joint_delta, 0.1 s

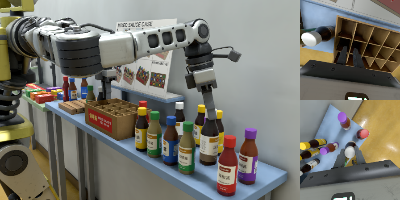R joints 123 101 -115 97 -104 87 -140, 346 -587 193, 18 -17 -97, -69 -73 0, 29. L joints 99 19 -109 106 -88 72 -96, 390 32 126, 3 0 -100, -1 -100 0, 20. Torso joints 429. Base. Camera -213 -1031 390, 61 76 -23, 78 -62 0

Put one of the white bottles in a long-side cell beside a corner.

R516481581490516588467472 L556549527559516532507530 B500500500
